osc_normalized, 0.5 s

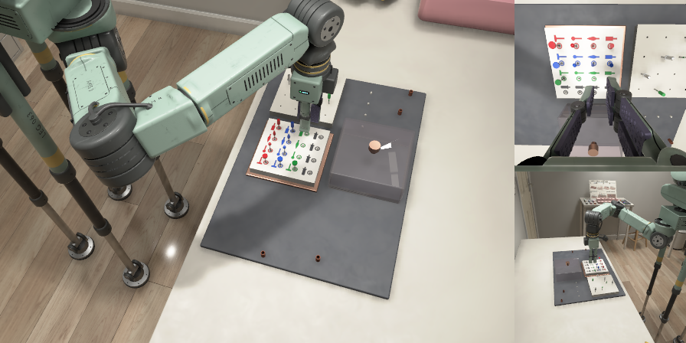R 659 58 883, -2 -1 -100, -10 100 -1, 18. Base. Camera 856 -525 1628, -27 48 -83, 92 40 -6

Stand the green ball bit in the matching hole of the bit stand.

[-0.100, 0.737, -0.003, 0.011, -0.018, 0.000, 0.70, 0.000, 0.000, 0.000]
